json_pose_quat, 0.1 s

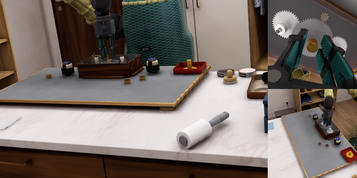R 691 -42 120, 1 0 -100, 0 -100 0, 30. Camera 2530 615 540, -91 -28 -29, -25 96 -13
{"arm": {"position": [0.691, -0.042, 0.120], "rotation": [0.001, 1.000, 0.002, 0.003], "gripper": 0.030}}

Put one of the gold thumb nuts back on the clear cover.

{"arm": {"position": [0.691, -0.043, 0.125], "rotation": [0.001, 1.000, 0.022, 0.003]}}
